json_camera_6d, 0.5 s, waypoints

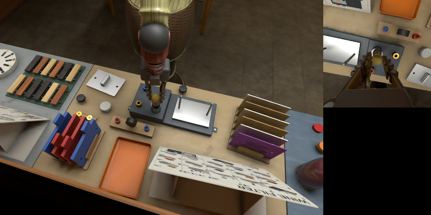R -23 -45 751, -1 50 87, -100 -2 -1, 28. Base. Camera 785, 2 -50 -87
{"arm": {"position": [-0.023, -0.045, 0.751], "rotation": [-0.011, 0.867, -0.498, -1.000, -0.017, -0.007], "gripper": 0.028}, "base": [0.000, 0.000, 0.000]}

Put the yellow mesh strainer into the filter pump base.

{"arm": {"position": [-0.023, -0.038, 0.762], "rotation": [-0.012, 0.867, -0.498, -1.000, -0.018, -0.007], "gripper": 0.026}, "base": [0.000, 0.000, 0.000]}
